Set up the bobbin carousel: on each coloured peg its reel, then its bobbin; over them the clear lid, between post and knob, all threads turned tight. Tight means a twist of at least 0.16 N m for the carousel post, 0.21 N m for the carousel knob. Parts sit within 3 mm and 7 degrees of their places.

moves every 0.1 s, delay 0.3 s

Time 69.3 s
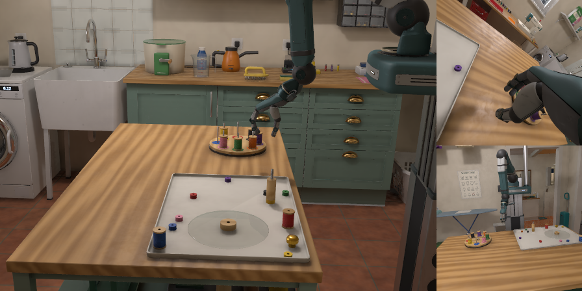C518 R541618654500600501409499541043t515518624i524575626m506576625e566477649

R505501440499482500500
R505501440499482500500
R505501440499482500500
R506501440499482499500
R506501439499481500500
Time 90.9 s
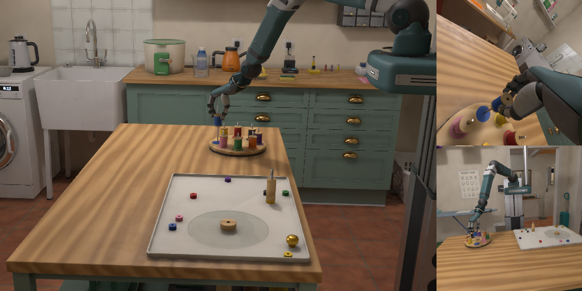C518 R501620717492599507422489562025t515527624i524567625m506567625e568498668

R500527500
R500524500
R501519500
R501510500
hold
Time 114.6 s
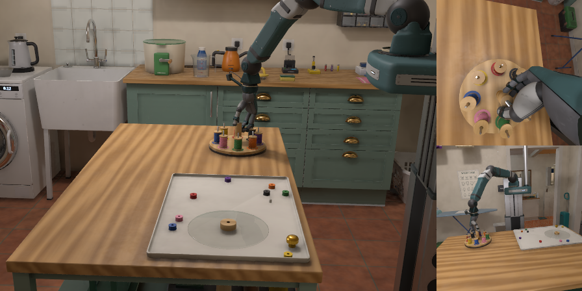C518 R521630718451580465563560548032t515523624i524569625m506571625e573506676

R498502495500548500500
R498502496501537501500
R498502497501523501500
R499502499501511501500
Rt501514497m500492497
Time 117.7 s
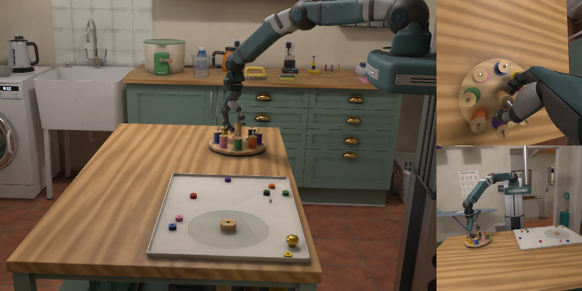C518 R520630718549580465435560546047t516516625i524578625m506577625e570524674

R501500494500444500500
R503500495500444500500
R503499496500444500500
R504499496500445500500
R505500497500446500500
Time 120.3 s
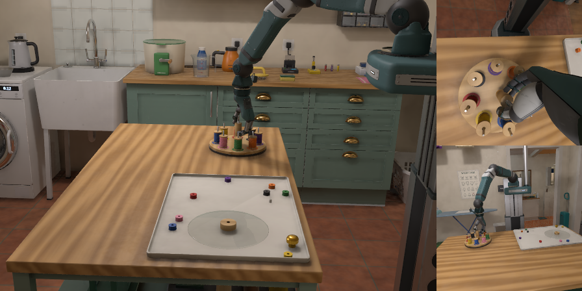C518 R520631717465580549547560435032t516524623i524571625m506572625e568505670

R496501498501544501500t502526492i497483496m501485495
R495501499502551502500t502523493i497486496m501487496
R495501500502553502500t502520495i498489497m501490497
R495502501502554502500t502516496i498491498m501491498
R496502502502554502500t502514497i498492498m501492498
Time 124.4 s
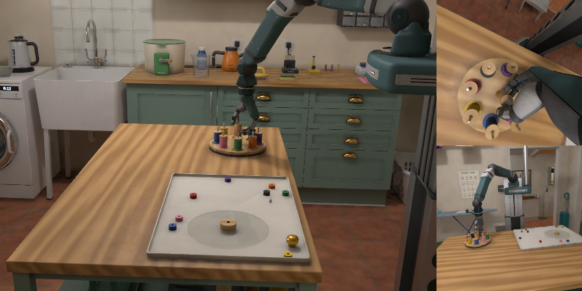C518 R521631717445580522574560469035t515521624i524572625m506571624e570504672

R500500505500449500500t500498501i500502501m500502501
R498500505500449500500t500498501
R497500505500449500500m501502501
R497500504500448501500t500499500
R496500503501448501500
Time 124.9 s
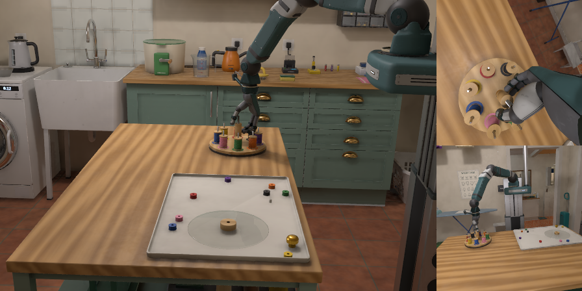C518 R521630717445580475573560532043t515518624i524576625m506576625e573505675

R495500502500447500500
R495500502500446500500
R495500500500445500500
R494500499500445500500
R494500498500445500500
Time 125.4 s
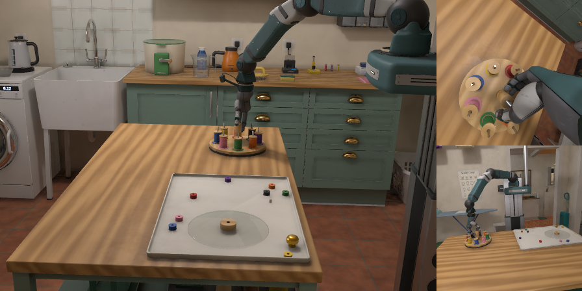C518 R521630718489580441514560578045t515516624i524577625m507577625e573513677

R495500497500444500500
R496500496500443501500
R497500495500443501500
R498500495500443500500
R499500494500444500500
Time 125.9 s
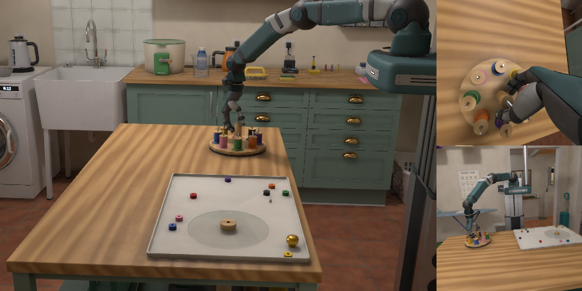C518 R520630718545580460440560552046t515516624i524577625m507577625e571523675

R500500494500444500500
R501499495500443500500
R503500495500444500500
R503500495500444500500
R505500496500445500500
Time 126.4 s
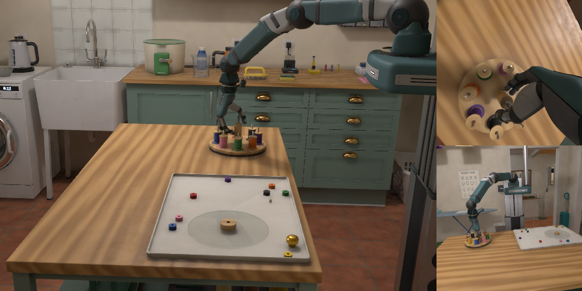C518 R520630717557580520424560474046t515516624i524577625m507577625e567522671

R505500497500446500500
R505499498500447499500
R505499499500447499500
R505500501500448500500
R505502501500451500500
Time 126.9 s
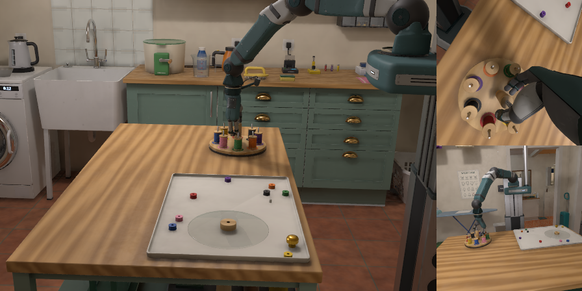C518 R520630717513580559482560422046t515516624i524577625m507577625e566512669

R504502501500462500500
R503502501500476500500
R501501501500489500500
hold
hold
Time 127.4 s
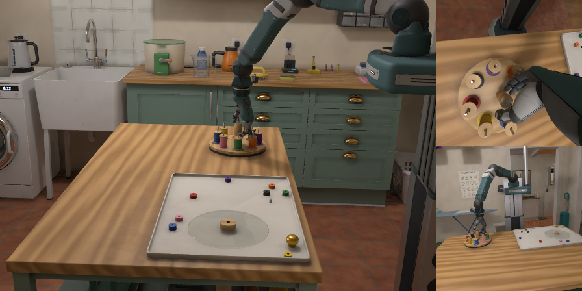C518 R521631717465580550545561435046t515516624i524577625m507577625e568506670

Rt500505500i500495500m500495500
hold
R500500500500501500500t500500501i500495500m500495500
R500500499500502500500t500502500i499499500m500499500
R500500499500504500500t501516497i499493499m499494498
R499500499500506500500t503531491i498487496m499488495
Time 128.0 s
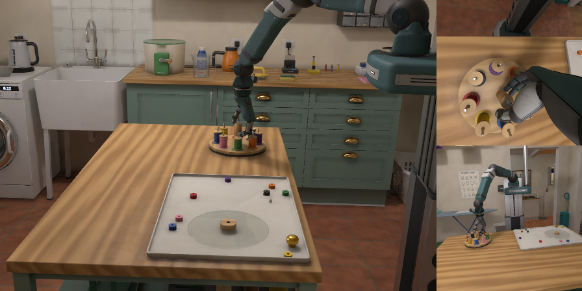C518 R521631717462580548549561437040t515518624i524573625m507574625e568505670

R499501499500511500500t503535488i498483495m499484494
R499501499500518500500t502529490
R497501498501531501500t502530490i498482495m500482493
R496501498501544501500t502528491i498483496m500482494
R495501498502551501500t502526492i498484496m500483494
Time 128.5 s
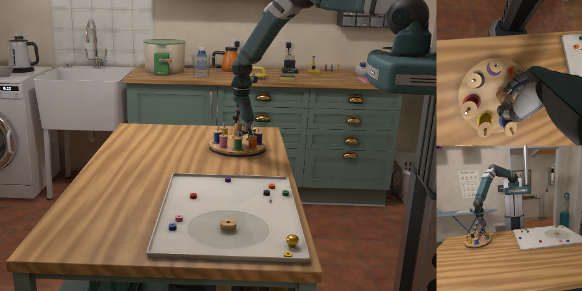C518 R520631717468580551543560432031t516525623i524570625m506572625e568506670

R495501499502553502500t502523493i498486497m500485495
R495501501502554502500t502520495i498489497m500488496
R495501502502554502500t502517496i498490498m500489497
R495501503502555502500t502515497i499491498m501490497
R496501504501556501500t502514497i499492498m501489497
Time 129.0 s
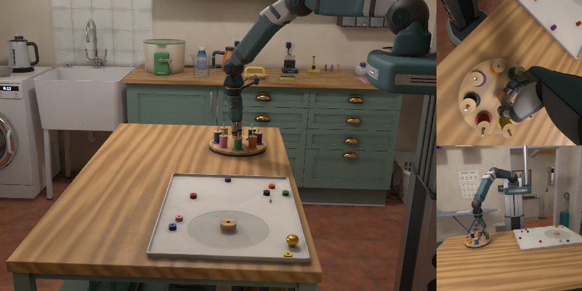C518 R520631717514580558484559421031t515525623i524570625m506572625e566513669

R497501505501556501500t502516497i499491498
R498501505501556501500t502519495i498490497m500488496
R499501505500557500500t503521495i498489497m500487496
R500501505499557500500
R501501505499557499500
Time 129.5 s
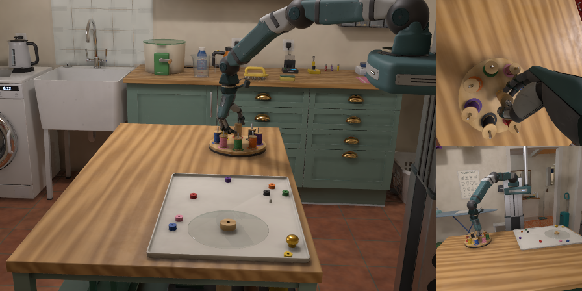C518 R520631718557580520425560473032t514524623i525570625m506572625e567522671

R503501504499557499500
R504501504499557499500
R504501503498556499500
R505501502498556499500
R505501500498556499500
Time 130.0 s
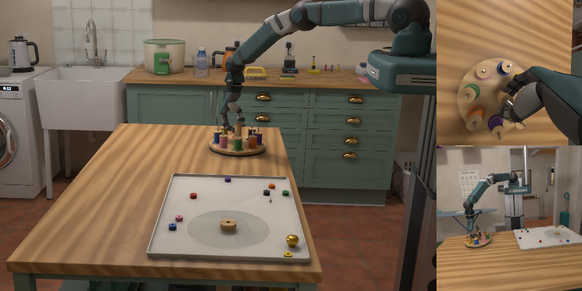C518 R520631718545581462438559552031t514524623i524569625m506571625e571523675

R505501499498555499500
R505501498498554499500
R504501497498554499500
R503501496498554499500
R503501496498552499500t505521495m500486496
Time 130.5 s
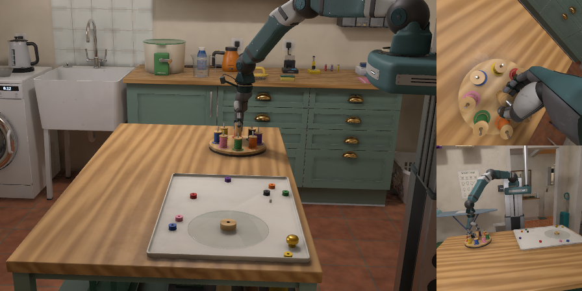C518 R521631718490581442511559580031t514524623i524569625m506572625e573513677

R502502495498551499500t505522494i498489497m500485495
R501502495498551499500t505523494
R500502495499551500500i497488497
R499502495500550500500t504524493i497487497m499484495
R498501495500548500500
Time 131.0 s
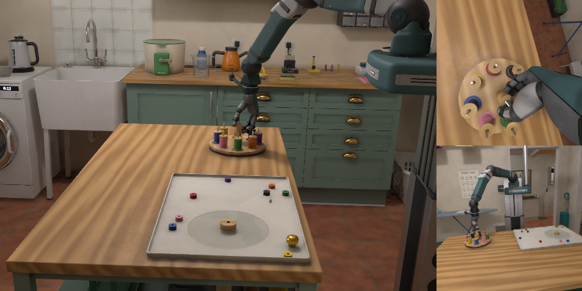C518 R521631717445580474571560535032t515524623i525569625m506572625e573506676

R498501496501537501500
R499502498501524501500
R500501499501512502500t501522494m500487495
R500501500502505502500t501521494i498488497
Rt501520495i498489498m500489496
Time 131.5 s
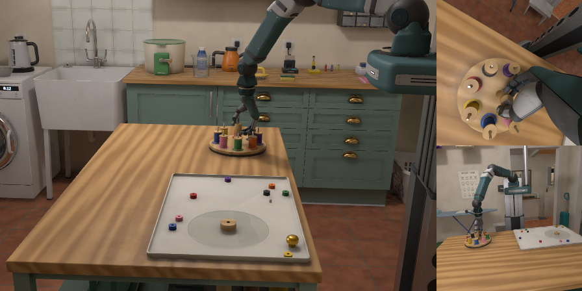C518 R521631717445581522574559468030t517525623i524570625m506571625e570505672

Rt501518496i499490498
R500501500502499502500t500513497i499493498m500492497
R500501500502497502500t500505499i500497499m500497499
R501500501502494502500t500499500i500501500m500501500
R501500501501490502500t500497500i500503500m500504500
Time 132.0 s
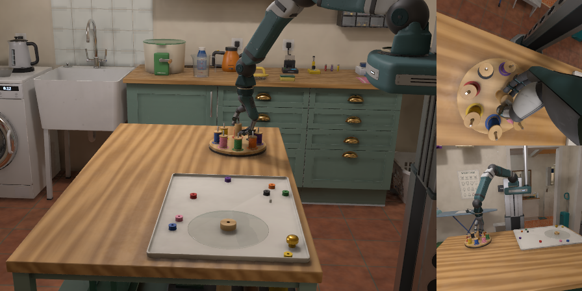C518 R521631717449581528571558460030t516524624i524569625m506570625e569505672

R501499502501484502500t500496500i500505500m500506500
R501499503501471501500
R501499505501458501500t500498500
R501499506500451501500t500498500i500502500
R500500505500449500500t499498501m501501501
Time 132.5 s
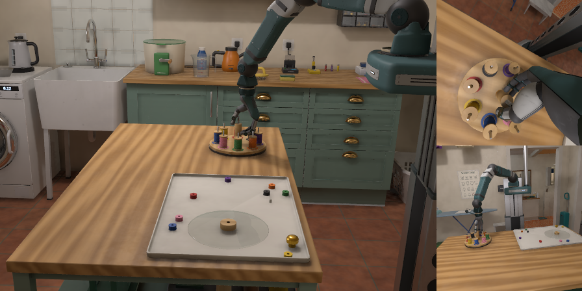C518 R521631717443580518577560476039t516520624i524573625m505574625e570504672

R498500505500449500500i500502501
R497500505500449500500t499499501
R497500504500448500500
R496500503500447501500t500499500
R495500502500447501500
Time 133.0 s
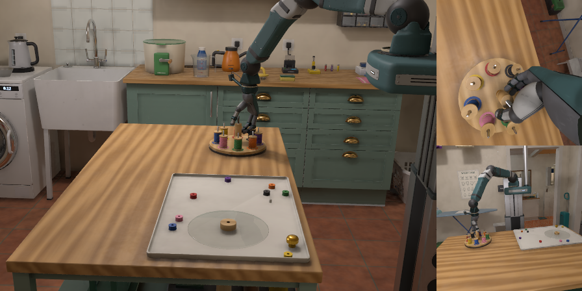C518 R521631718451580465566560545045t516517624i524577625m506577625e573507676

R495500502500446500500
R494500500500445500500
R494500499500445501500
R495500498500445501500
R496500497500444500500
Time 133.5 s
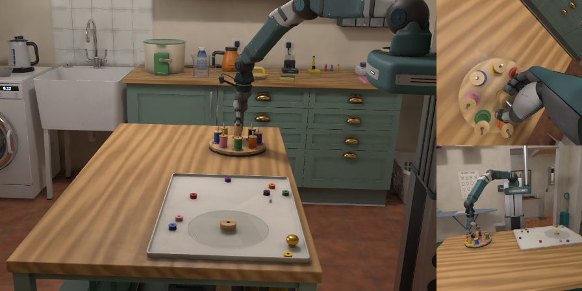C518 R521631718502580439498561580046t515516625i524577626m506577626e573515677

R496500496500443500500
R497500495500443500500
R497500494500443500500
R499500494500444500500
R500500494500444500500
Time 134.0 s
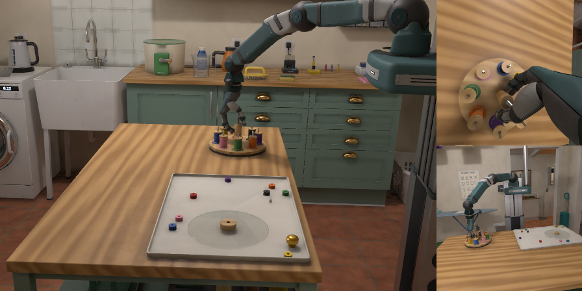C518 R520631718553580471430560539046t515516624i524577626m506577626e570524674

R502499495500444500500
R503499495500444500500
R503500495500444500500
R504500496500445500500
R505500498500446500500
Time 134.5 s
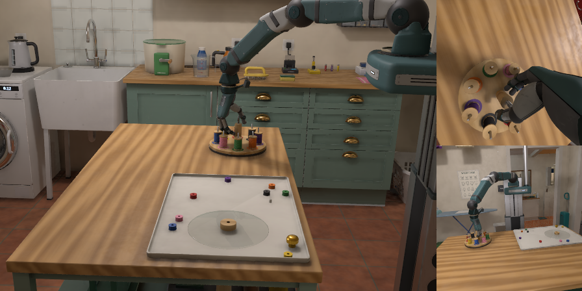C518 R520631717551580531431560459046t515516625i524577626m506577626e567521671

R505499499500447500500
R505500499500447499500
R505501500500447499500
R505501501500451500500
R504501501500463500500
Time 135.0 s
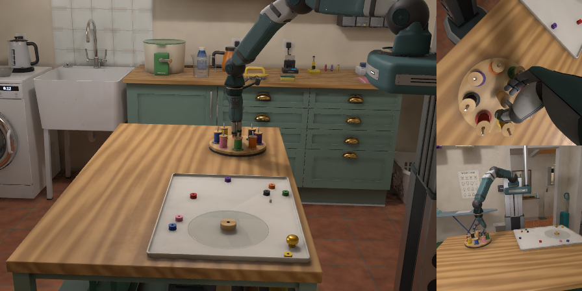C518 R520631717501580560498560420046t515516624i524577626m506577626e566510669

R503502501500476500500
R501501501500488500500
hold
hold
Rt500505500i500494500m500494500
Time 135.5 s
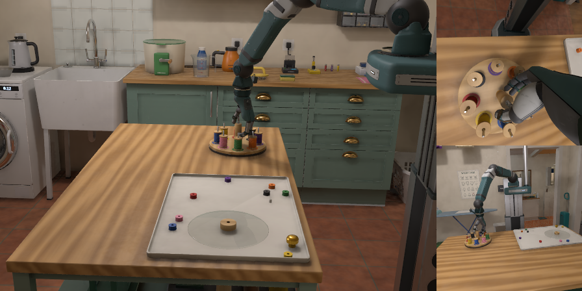C518 R521631717463580548549561437046t515516624i524577626m506577626e568506670

hold
R500500500500501500500t500505500i500494500m500494500
R500500499500502500500t500499500i500494500
R499501499500504500500t501512498i499493499m500493498
R499501500500507500500t502526493i498488497m500487495
R499500500500511500500t503538488i497483495m499483493
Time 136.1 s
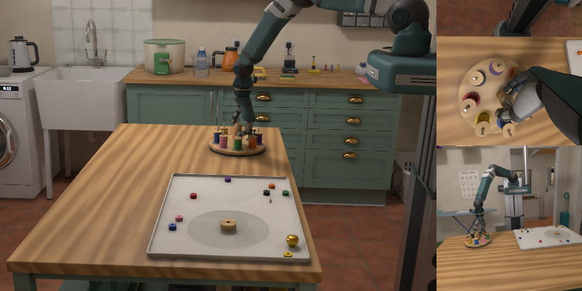C518 R521631717463580547549560437039t515519625i524572626m506572626e568506670

R498500499500518501500t503533489m499481492
R497501498501531501500i498482495m499479492
R495501498502543502500
R495501499502550502500
R494501500502552502500
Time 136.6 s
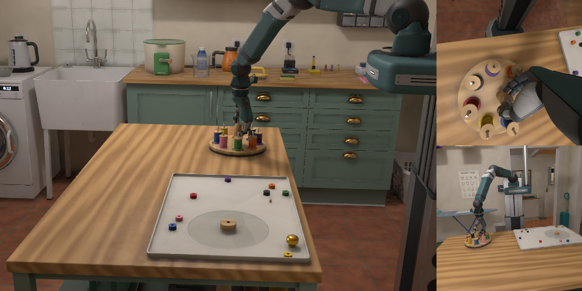C518 R520631717473581552538559429031t515525623i524570626m506572626e567507670

R495501501502554502500
R495501502503554502500
R495501503502554502500
R496501504502555502500
R497501504502555501500
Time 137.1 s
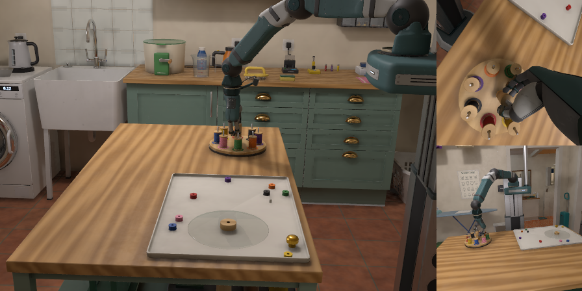C518 R520631717525580554470560426030t515525623i525569625m505572625e566516669

R498502505501555501500
R499502505500556500500
R500501505499557499500
R501501505498557499500
R502501504498556499500
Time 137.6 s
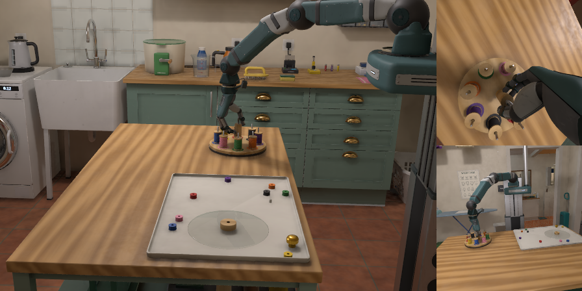C518 R520631718559580510421560487030t515525623i526569625m505571625e568523672

R503501504498556499500
R504501503497556498500
R504501502497556498500
R505501501497555498500
R505501500497554498500
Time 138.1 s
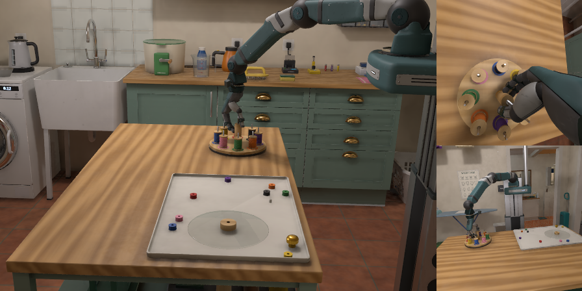C518 R520631718537582456447558562029t514525623i525568625m505570625e571521675

R504501499497552498500
R503501498497544498500
R502501498497536498500t506531490i496483494m501480492
R502501498497531498500
R501502498498530498500
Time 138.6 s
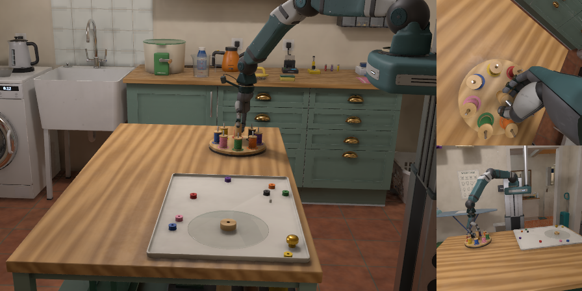C518 R521631718481581444522559578030t514525623i525568625m505571625e573512677

R501502498498530499500
R501502497499530499500
R501502497499529499500
R501502497499529499500
R500502497499529500500
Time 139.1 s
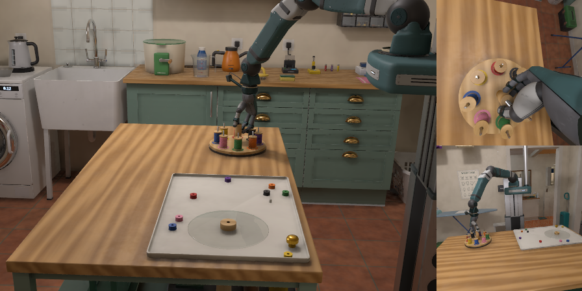C518 R521631717452580463562560550031t515525623i525569625m505572625e573508676

R500502496500529500500
R500502496500529500500t510530490i496481494
R500502496501530501500
R500502495501530501500t513530490i495482494
R499502496501528501500
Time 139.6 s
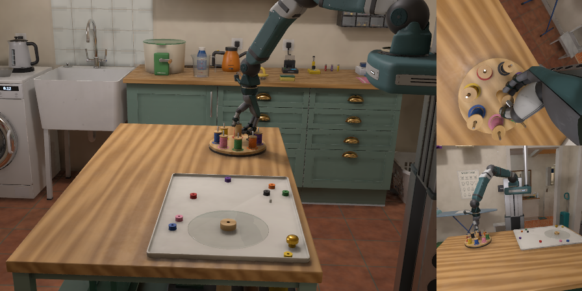C518 R521631717441580491579560512030t510525623i526569625m507573625e572506675

R499502497501518501500t516530490m497478492
R499502499502507502500
Rt516531489m498484494
Ri497482494m499488496
Rt511524493i498486496m500494498
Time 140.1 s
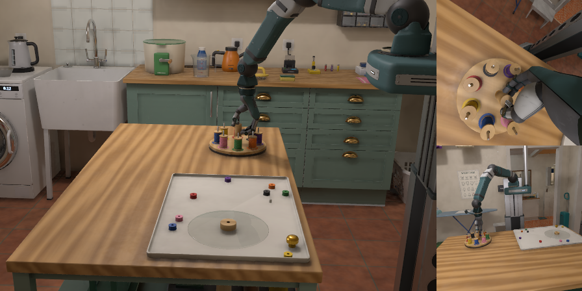C518 R521631716444581517577558474027t510526623i524568625m507568624e570505673

R500501504502498502500t503508499i499495499m501500500
R500501504502495502500t499498500i500501500m501504501
R500501505502491502500t499496500i500502500m501506501
R501500506501485502500t499495500i500504500m501508501
R500499507501474502500t501492500i500507500m501515502
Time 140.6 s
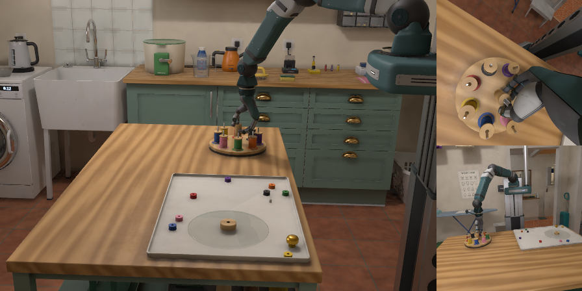C518 R521631716444581517577559475024t513526623i524569625m505561622e570505672

R500499507501465501500t503492501i499507501m501516503
R500500506501460501500t503495501i500504501m501515503
R499501504500460500500t502499500i500501500m500505501
R499501503500468500500t501501500m500498500
R499502502500478500500
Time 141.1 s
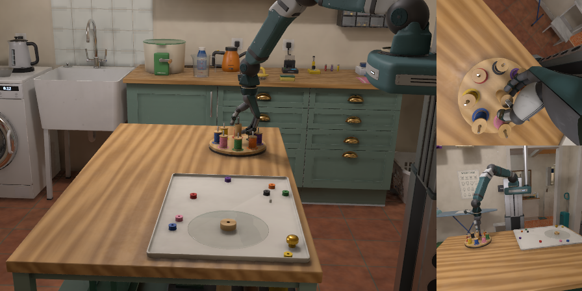C518 R521631717440580496580560506043t513517624i524577625m506575624e572505674

R499502501500489501500
R500500501
R501500500500500500500
hold
Rt500504500i500495500m500495500
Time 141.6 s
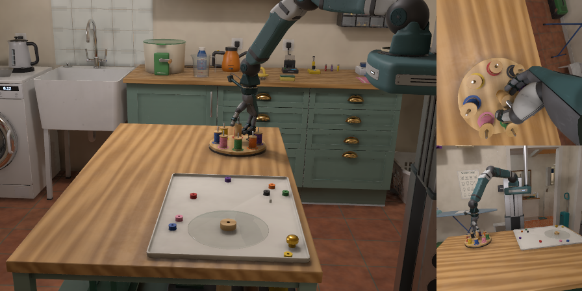C518 R521632717450580467567560543047t515516624i524578625m506578625e573508676

hold
Rt500504500m500495500
Rt500499500i500495500m500495500
Rm500495500
Rt500499500i500501500m500499500
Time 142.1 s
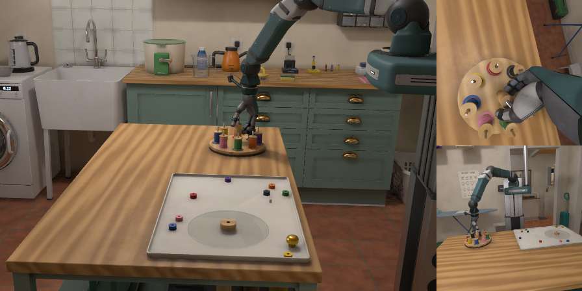C518 R521632717450580467567560544040t515519624i524573625m506573625e573508676

Rt501514498i499495499m500494498
Rt502528493i498489497m499488495
Rt503536488i498483495m499483493
Rt503530490i498483495m499481492
Rt503529491i498481495m500479493
R500500500501501501500
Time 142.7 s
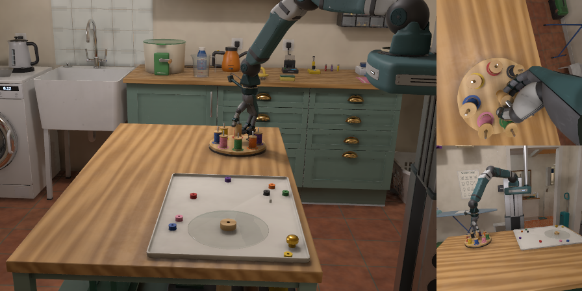C518 R521632717450580467567560543033t515523623i524571625m506572625e573508676

R500500500501502501500
R500500501500502500500
R500501501500502500500
R500501500501503501500
R500501500501505501500
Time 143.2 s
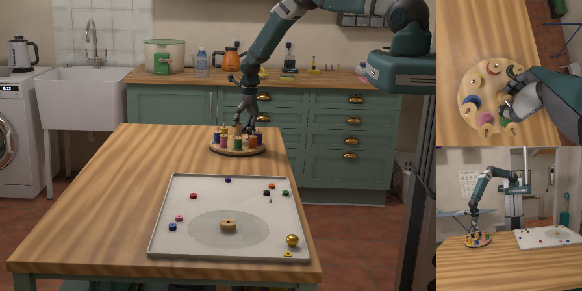C518 R521631717449580468568560542031t515525623i524571625m506572625e573507676

R500501500501506501500
R500501500501507501500
R500501500501509501500
R500501499501512501500
R500501498501520501500
